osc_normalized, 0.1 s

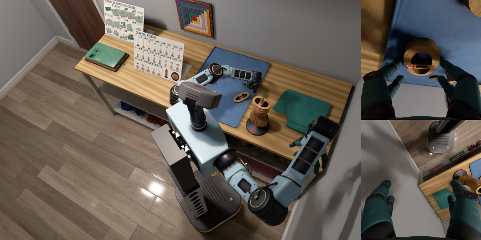R 333 -342 491, 0 0 -100, 0 100 0, 112, tips 19 -66 131, 19 66 131, -19 66 131, -19 -66 131. L 636 361 30, 28 52 -81, -88 47 0, 72, tips 19 45 131, 19 -44 131, -19 -44 131, -19 44 131. Base. Camera -154 -520 1504, 13 51 -85, 86 -49 -16

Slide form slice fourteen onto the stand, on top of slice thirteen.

[0.000, 0.000, 0.000, 0.000, 0.000, 0.000, -1.00, 0.000, 0.000, 0.000, 0.000, 0.000, 0.000, 0.000, 0.000, 0.000, 0.000, 0.000, 0.000, 0.000, 0.000, 0.000, 0.000, 0.000, 0.000, 0.22, 0.000, 0.000, 0.000, 0.000, 0.000, 0.000, 0.000, 0.000, 0.000, 0.000, 0.000, 0.000, 0.000, 0.000, 0.000]
